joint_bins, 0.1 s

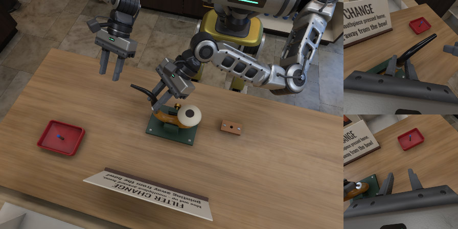R joints 55 77 -35 128 -120 88 56, 451 -356 156, 65 -16 -74, -24 -97 0, 40. L joints 75 -7 -64 84 -138 77 37, 500 -194 144, 54 -50 -68, -68 -73 0, 22. Torso joints 333. Camera 763 -70 679, -40 -11 -91, -27 96 1

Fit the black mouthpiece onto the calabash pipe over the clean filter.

128 128 128 128 128 128 128 92 127 128 128 128 128 127 128 1 128
